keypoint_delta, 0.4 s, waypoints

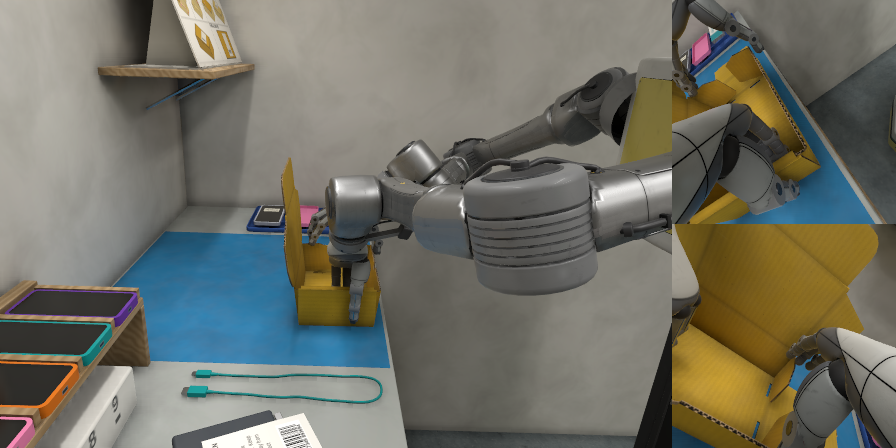R 32 396 950, -16 99 0, -99 -16 2, 104, tips 8 -19 128, 25 121 130, 7 121 130, -12 122 127. L 46 441 755, 0 97 -25, 3 -25 -97, 11, tips 16 -33 134, 23 -60 134, 6 -61 133, -11 -61 130. Base. Camera 1316, 1 34 94, 100 -3 0

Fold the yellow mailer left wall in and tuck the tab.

R501503500500499501500499501i500500500m500500500r500500500 L501500500500503511500498490t501493499i501498501m500497502r500500501 B500500500
